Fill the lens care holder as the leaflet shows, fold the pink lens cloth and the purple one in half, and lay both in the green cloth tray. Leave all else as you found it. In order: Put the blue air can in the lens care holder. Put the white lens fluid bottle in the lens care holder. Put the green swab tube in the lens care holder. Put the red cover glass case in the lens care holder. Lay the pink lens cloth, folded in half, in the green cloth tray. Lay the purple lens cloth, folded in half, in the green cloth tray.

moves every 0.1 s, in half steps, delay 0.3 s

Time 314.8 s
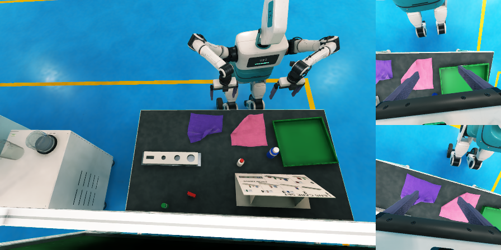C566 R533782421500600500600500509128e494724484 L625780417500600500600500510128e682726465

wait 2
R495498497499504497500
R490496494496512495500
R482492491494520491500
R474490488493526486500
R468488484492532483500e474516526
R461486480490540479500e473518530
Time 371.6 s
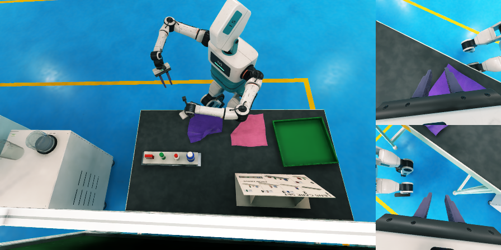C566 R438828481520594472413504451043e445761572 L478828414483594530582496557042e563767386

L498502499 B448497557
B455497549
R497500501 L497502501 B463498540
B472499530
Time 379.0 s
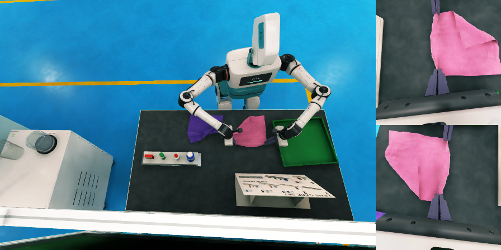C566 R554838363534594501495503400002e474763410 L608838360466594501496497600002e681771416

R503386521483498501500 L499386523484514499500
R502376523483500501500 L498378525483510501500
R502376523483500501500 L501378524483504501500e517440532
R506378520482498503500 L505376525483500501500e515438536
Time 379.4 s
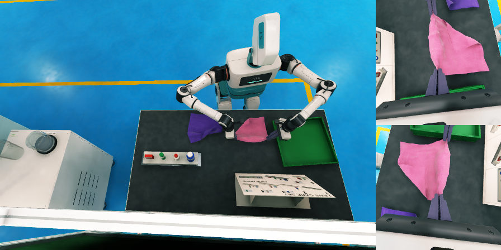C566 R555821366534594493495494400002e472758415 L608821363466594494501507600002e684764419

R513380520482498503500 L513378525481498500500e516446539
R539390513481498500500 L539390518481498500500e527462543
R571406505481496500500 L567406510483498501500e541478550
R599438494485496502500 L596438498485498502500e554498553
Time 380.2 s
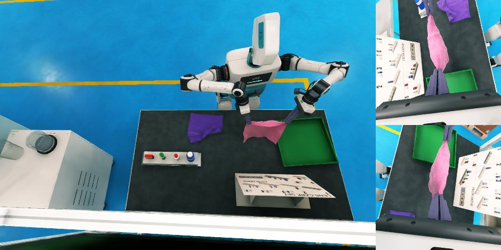C566 R573776371533589469498468405002e480737419 L625776370465589470502533594002e697746436

R628504475489496498500e608478476 L627504484491496499500
R625502476492496497500e610488480 L625502483494496498500
R625502476492496497500 L625502483494496498500
R624504473489496498500 L622502483491496499500
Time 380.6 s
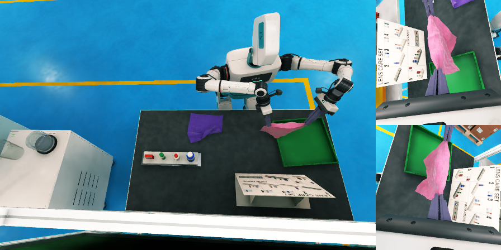C566 R600776366534587464501461408002e503729412 L653776367465586463499539592002e708753447

R622504476489496498500 L620502484491496499500
R606502480491496499500 L604502486492496497500
R584502480492498497500 L583502489494496498500
R556500486 L556500493
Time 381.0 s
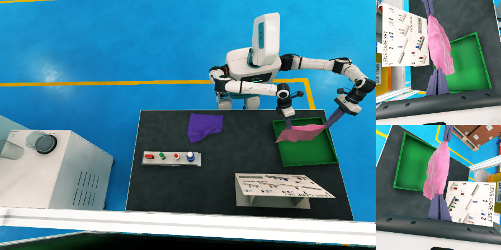C566 R627776361535585460504456410002e529728408 L680776363466584458497544590002e714758454

R534500491497498498500 L534500495497498498500
R515498495 L514500497
hold
L500500500
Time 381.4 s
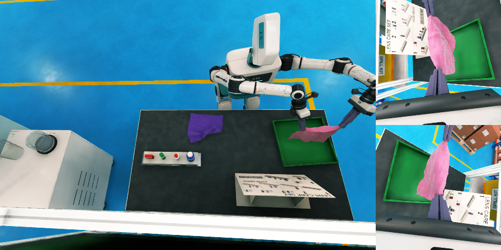C566 R644776358536583458504453412002e548732409 L696776361467583454495547588002e715760456

hold
hold
hold
L498500499
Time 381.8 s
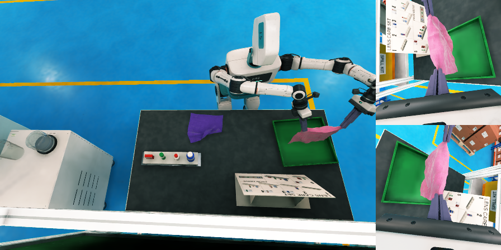C566 R645776358537583457505452412002e549732409 L698776361468583453495548588002e715760456

L499500497e499492502
hold
hold
hold
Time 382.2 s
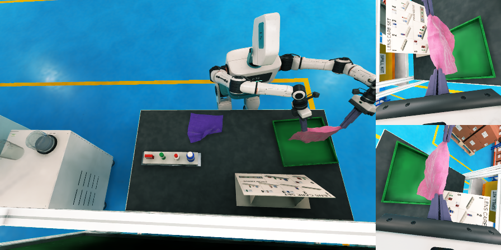C566 R645776358537583457505452412002e549732409 L697777360468583453495548588002e715760456

hold
hold
hold
hold
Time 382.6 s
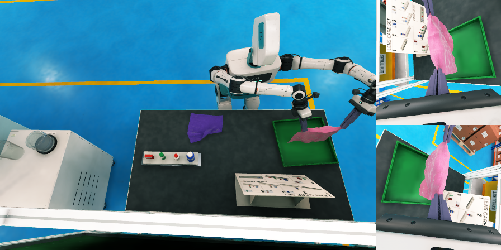C566 R645776358537583457505452412002e549732409 L697776360468583453495548588002e715759456

hold
hold
hold
hold
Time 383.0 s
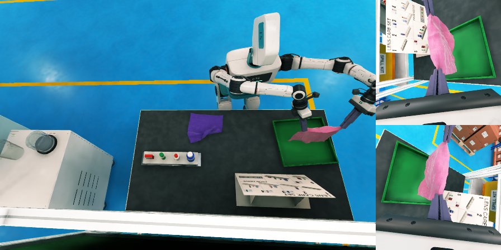C566 R645776358537583457505452412002e549732409 L697776360468583453495548588002e715759456

hold
hold
hold
hold
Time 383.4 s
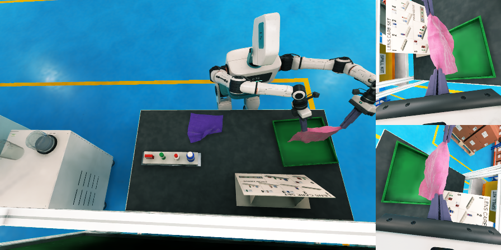C566 R645776358537583457505452412002e549732409 L697776360468583453495548588002e715759456

hold
hold
hold
hold
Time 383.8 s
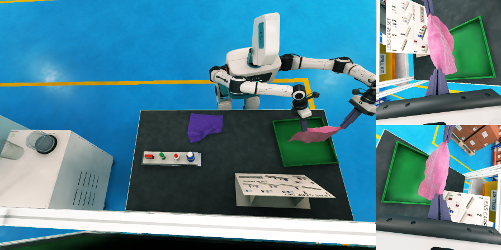C566 R645776358537583457505452412002e549732409 L697776360468583453495548588002e715759456

R501510498497500501500 L499510497497500501500
R502524494496500500500 L500522496
R502540489494500498500 L502538489494500501500
R502552482493500500500 L502552482491500499500
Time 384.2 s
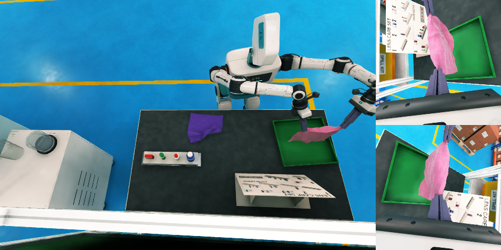C566 R645776358537583457505452412002e549732409 L697777360468582453495548588002e715759456

R502558471490500501500 L502558471488500500500
R504558460487500499500e504512491 L503558459486500500500
R503558447485500498500 L503556447486500500500
R503554440484500499500 L504554438484500499500
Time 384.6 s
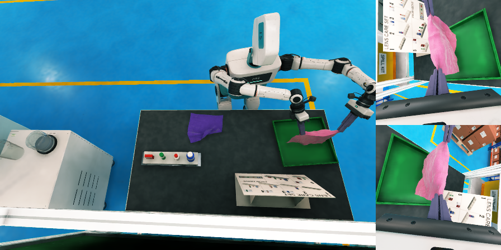C566 R645786355537580453505448415002e548734407 L698786357468580449496552585002e717764459

R503554436484500499500 L504554434482500498500
R504554434484500499500 L504554434482500498500
R504552434482500498500 L504552434482500498500
R504552434482500498500 L504552434484498499500
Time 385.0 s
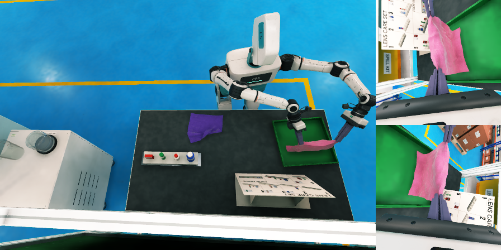C566 R646798343537574444504439421002e550738404 L698798345468574441496561579002e717769458

R503548440484500499500 L504550438484498499500
R503542447487500499500e511550483 L504544446485500498500
R503530462489500498500 L503530462488500500500
R499520476 L501518477
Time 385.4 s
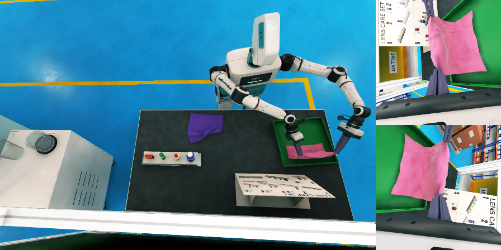C566 R647810328538567436504430429002e554747401 L699810331469567432496570571002e715775452

R499506490496500500500 L501508491
R500502496 L499502497498500499500
hold
hold
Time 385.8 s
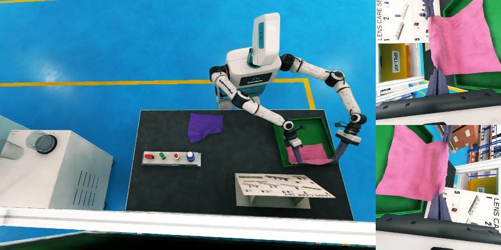C566 R647816321538562432503425434002e556755398 L700816323469562428496575566002e713780447

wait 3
R499504509504500500500 L500504507504500500500
R500510519512500500500 L500510519512500500500
R501520536521502501500 L501520536521500501500
R500532552529502502500e501504498 L501530550528500501500e502482504
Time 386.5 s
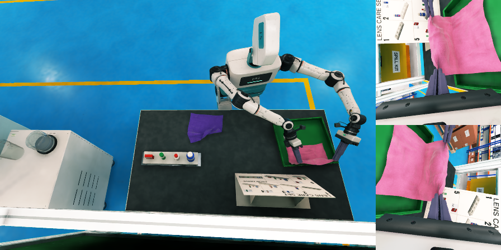C566 R647817321538562432503425434002e556755398 L699816323469562428497575566002e713780446

R499538561534500503500e494510494 L501536558532500502500
R501538562534500503500e494520491 L500538559535502501500
R499538557531500501500e494518491 L499538557532502502500
R499536549528500501500 L498536551528500501500
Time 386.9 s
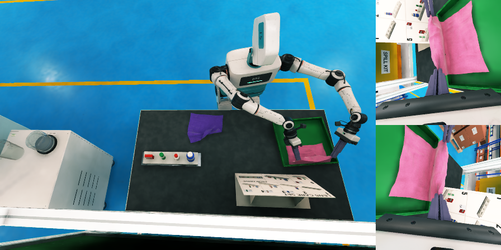C566 R647821328537572441503435424002e555756398 L700821330469572437496565576002e713778447

R497534546525500502500 L498536548525500502500
R497536546523500501500 L497536546523500501500
R497536546523500501500 L498536544523500501500
R498532544522500502500 L498534544523500501500
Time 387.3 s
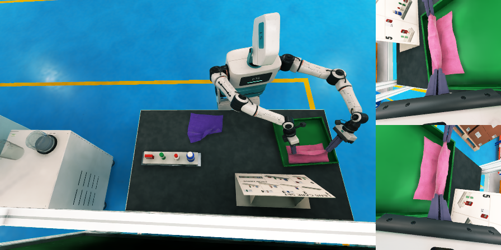C566 R647829341536584459504454411002e554759396 L699829343468584456496546589002e713776447

R500526533518500502500 L497526534518500502500
R500518522512500500518 L499518523512500500518
R498512511 L501512510
R500508504 L500508504
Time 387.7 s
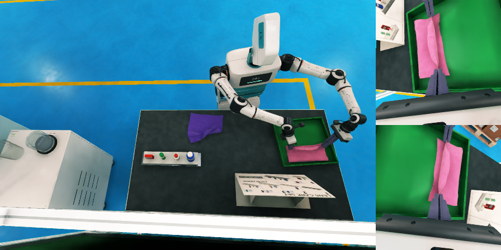C566 R647836350535590474504471405002e554764395 L699836352467590470496530595002e713777447

R498506511 L498504511
R499502521 L499502521
R499498531 L499500531
R498496537 L498494537
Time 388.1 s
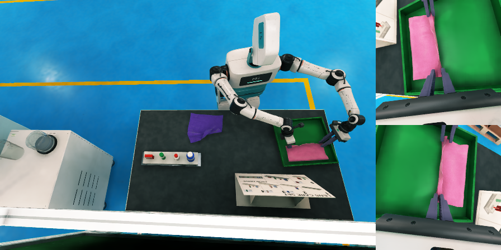C566 R647839353535591478504475403017e554765395 L699839356467591475495525597020e713777447

R498478529 L499476528
R499458516 L499458516
R500458507 L499460509
R501470503 L500470504
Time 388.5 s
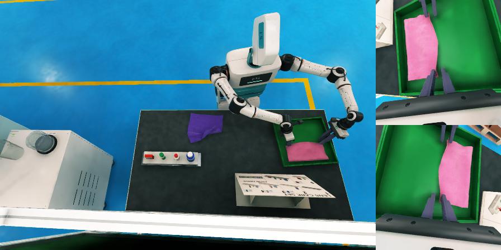C566 R646839361535591478504475403020e551761395 L699839363467591475495525597020e717777455

R499486502 L500484500
hold
R500500500
hold
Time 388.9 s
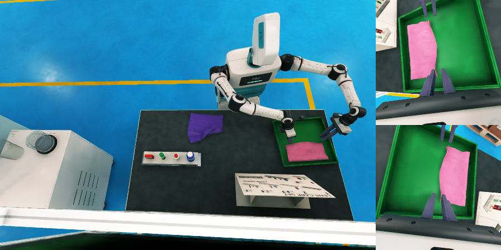C566 R646831362535591478504475403020e551758396 L698831364467591475495525597020e717775456

R500498500 L499498502
R500488500 L497488501
R492474502 L492476502
R464472512 L464472512502502501500
R433476523503502499500 L433476523504502500522
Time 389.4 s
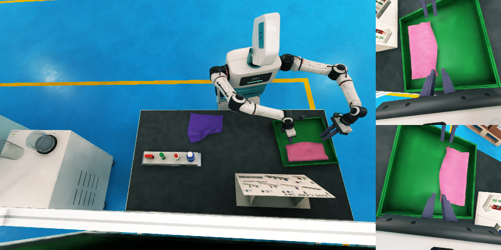C566 R646831362535591478504475403020e551758396 L698831364467591475496525597020e717775456

R402486535504504500500 L402486535504502500500e504490512
R380498542504504500522 L380498542504504500500e502488511
R371504546504504500500e376470508 L371504546504504500500
R369504545506504502500e378476517 L369504545506504502500
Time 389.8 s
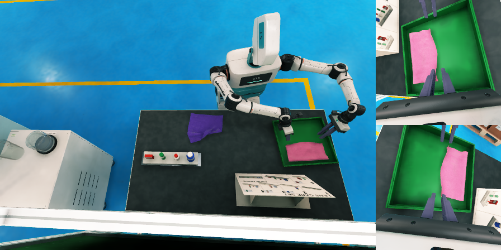C566 R636825366535591479503476403020e536750395 L688825368467591477496523597020e718773458

R371504546506504502500e378486524 L369502545506504502500
R370506547508504503500e376498534 L370504543506504502500
R368504546508504503500e374506545 L369502545506504502500
R369504545506504502500e375516555 L371502546506504502500
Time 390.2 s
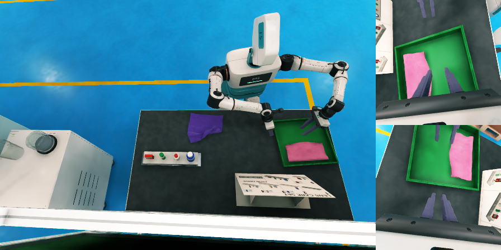C566 R608825376535591480500479402033e509745398 L660826378466592481499520598042e717770456

R371504546506504502500e374528567 L372502544506504502500
R371506546506504502500e376542582 L372504544506504502500
R369506545506504502500e380556599 L372504544504504500500
R368504546505504503500 L372502544504502500500
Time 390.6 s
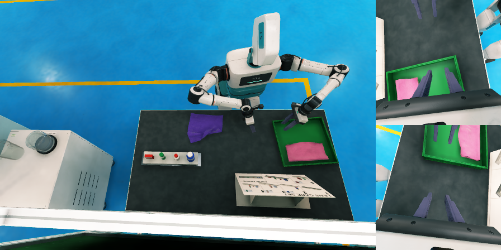C566 R584826384535592482497482402042e488747407 L635826386466593485501516599042e713767448

R368504546505504503500 L371502546506502502500
R369504545506504502500 L369502545505504503500
R368504546508504503500 L372502544505504503500
R368504546508504503500 L372502544506504502500
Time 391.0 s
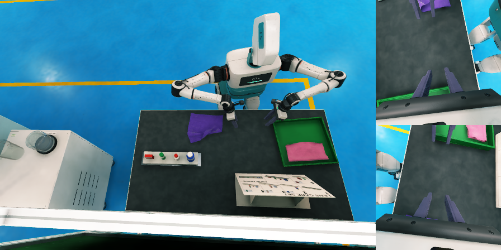C566 R556826394534592484494485401042e461760428 L607827396466594490504512599042e699762431

R370504547506504502500e501622629 L372502544504504500500
R370506547506504502500e519606612 L373502542504502500500
R370506547506504502500e525564606 L381502540504502500500
R368506546508504503500e521516604 L398502537503504502500
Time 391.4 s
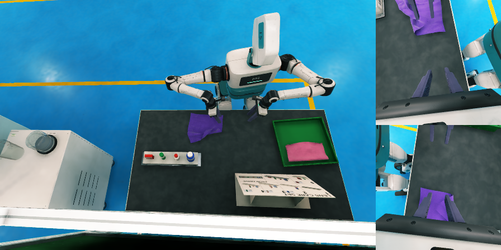C566 R528827404534593486491488401042e449786459 L579827406466594495507508599042e676758416

R367504548508504503500e518478597 L427500525
R370502547505504503500e518456587 L458500514
R379502544505504503500e515446576 L481500504502500501500
R395502537505504503500e512442552
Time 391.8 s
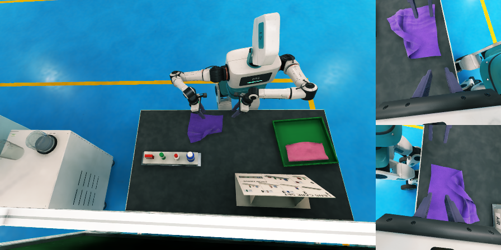C566 R496828416535593488487492401042e455800489 L551828416466594499509504599042e647756410

R423502524e507448533
R453500515e505456522
R476500508502500501500e501468510
Re500478504
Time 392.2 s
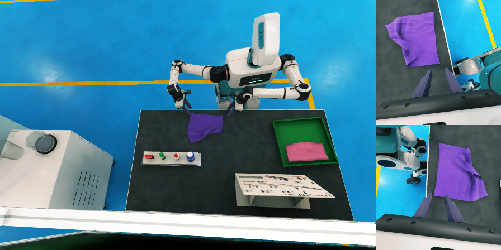C566 R475828424534593490485495401042e457792500 L547828417466594500509504600042e644757410

hold
Re501486503
hold
hold
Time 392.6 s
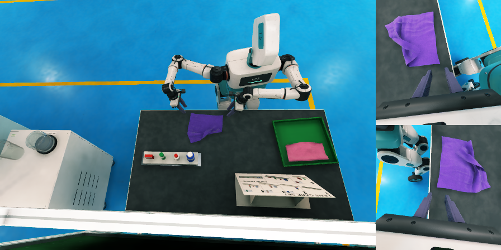C566 R468828426534594491485496401042e458784503 L547828417466594500509504600042e645757410

R498500499
hold
hold
hold
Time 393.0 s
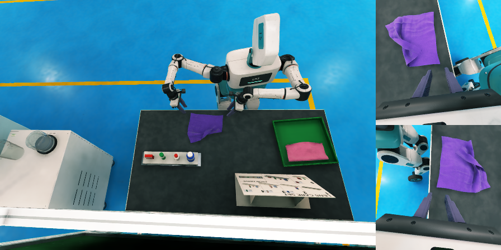C566 R468828426533594491485496401042e458783504 L547828417466594500509504600042e645757410

R507506500 L493506500
R517514499 L486514500
R529526495500502500500 L474526500500498500500
R540536493 L463536498500496500500
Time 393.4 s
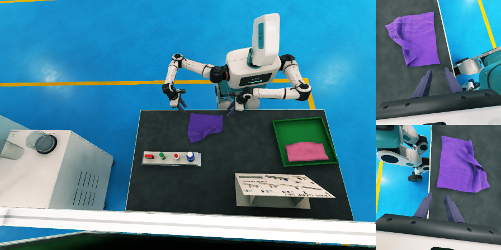C566 R468828426533594491485496401042e458783504 L547828417466594500509504600042e645757410

R546540491 L458542499
R546540491 L461542499499496502500
R535534494 L469534499
R521526497 L481526500
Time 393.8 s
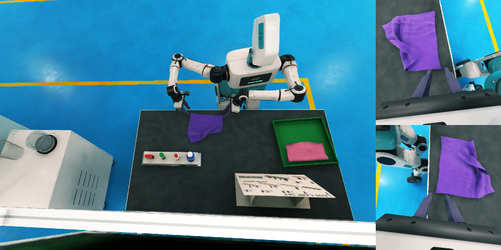C566 R475835425533594491484496401042e458784504 L541835417466594499508503600042e639760409

R510520499 L493520500
R503516499 L498516499
R500510500
L500504500
